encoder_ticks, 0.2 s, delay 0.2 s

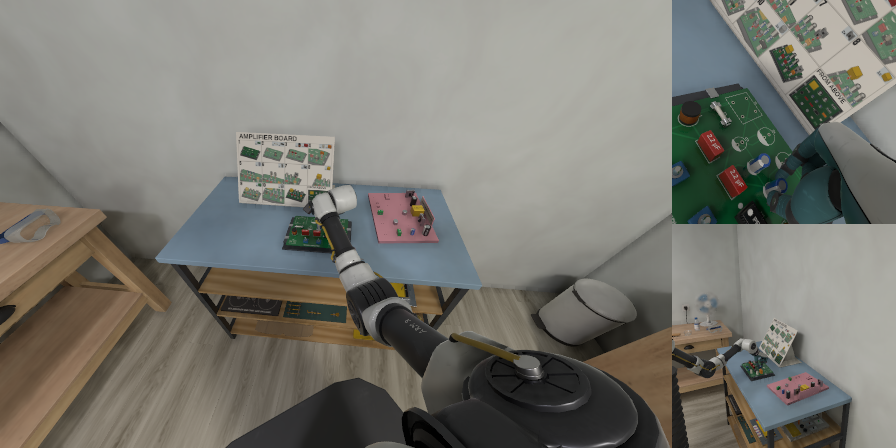R joints 42 6 66 2 -68 4, 658 -289 46, 1 0 -100, 99 -11 1, 4, tips 15 33 124, 16 58 126, 7 45 63, -10 43 56, -22 42 51. Torso joints 349. Base. Head -26 41. Camera 85 -40 636, 65 -33 -68, -43 -90 1
2522,2113,2800,2072,1272,2092,4,15,33,124,16,58,126,7,45,63,-10,43,56,-22,42,51,349,0,0,2048,1754,2517

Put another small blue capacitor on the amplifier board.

2523,2113,2799,2073,1271,2092,13,15,25,124,15,67,126,7,44,65,-10,42,58,-21,41,52,349,0,0,2048,1756,2518
